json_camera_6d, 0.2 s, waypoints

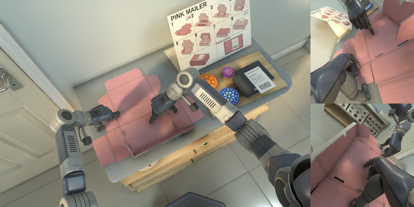R 31 56 985, 4 46 89, -91 39 -16, 72, tips 15 -14 122, 15 103 124, 6 44 75, -10 40 66, -22 39 60. L -198 88 998, 13 40 91, -79 59 -14, 29, tips 15 -16 107, 16 -77 108, 6 -44 74, -10 -40 66, -22 -39 60. Base. Camera 915, -6 -46 -89
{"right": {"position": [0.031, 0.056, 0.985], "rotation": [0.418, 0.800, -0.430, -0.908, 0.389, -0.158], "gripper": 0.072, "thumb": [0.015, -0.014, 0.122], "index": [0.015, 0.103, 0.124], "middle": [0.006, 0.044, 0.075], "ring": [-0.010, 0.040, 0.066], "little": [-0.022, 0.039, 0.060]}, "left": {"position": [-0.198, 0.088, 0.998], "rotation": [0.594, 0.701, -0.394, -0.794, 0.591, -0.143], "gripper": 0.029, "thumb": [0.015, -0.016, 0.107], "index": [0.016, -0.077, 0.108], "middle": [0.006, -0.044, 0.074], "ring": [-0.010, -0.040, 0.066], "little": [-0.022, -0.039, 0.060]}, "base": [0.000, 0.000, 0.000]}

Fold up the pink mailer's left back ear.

{"right": {"position": [0.033, 0.063, 0.998], "rotation": [0.421, 0.794, -0.438, -0.905, 0.397, -0.151], "gripper": 0.057, "thumb": [0.013, -0.008, 0.123], "index": [0.016, 0.091, 0.127], "middle": [0.006, 0.044, 0.075], "ring": [-0.010, 0.040, 0.066], "little": [-0.021, 0.039, 0.060]}, "left": {"position": [-0.198, 0.086, 0.996], "rotation": [0.593, 0.700, -0.398, -0.793, 0.592, -0.139], "gripper": 0.028, "thumb": [0.016, -0.017, 0.107], "index": [0.016, -0.076, 0.107], "middle": [0.006, -0.044, 0.075], "ring": [-0.010, -0.040, 0.066], "little": [-0.021, -0.039, 0.059]}, "base": [0.000, 0.000, 0.000]}
